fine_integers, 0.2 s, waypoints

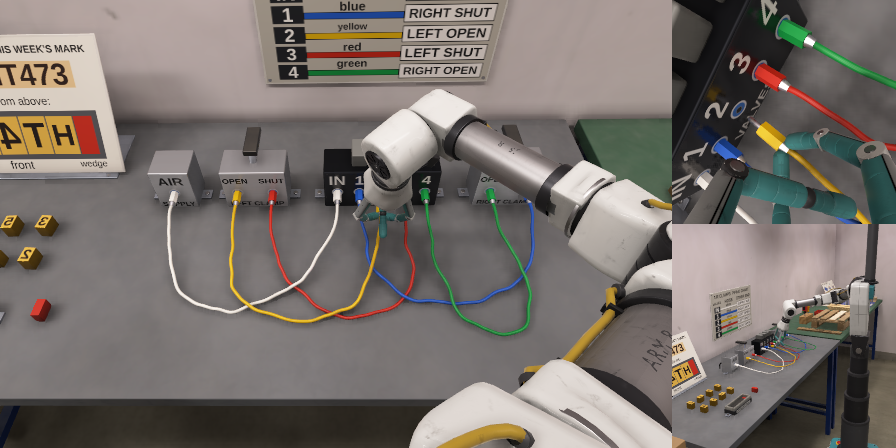R 612 -341 898, 38 -5 -92, -91 12 -39, 35, tips 0 53 154, 8 3 199, -9 2 200. Base. Camera 40 -193 1594, 62 -7 -78, -13 -99 -2
61158,-34055,89832,-18760,21389,-4278,3459,0,5323,15409,849,310,19947,-862,190,19959,0,0,0

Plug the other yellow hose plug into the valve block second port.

61678,-34139,89881,-18753,21388,-4277,1933,0,5332,15452,-244,169,19578,230,113,19613,11,-12,0
